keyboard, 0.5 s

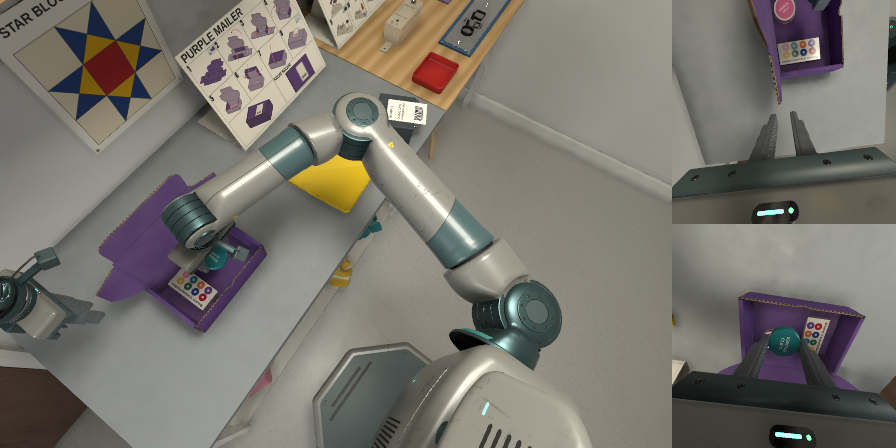R -267 793 275, -16 98 11, -56 0 -83, 55. L -475 740 137, 6 99 9, 83 0 -56, 24. Base. Camera 911, 1 91 41, 100 -1 0

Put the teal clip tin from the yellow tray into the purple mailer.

R> a1 f50 w1 x10
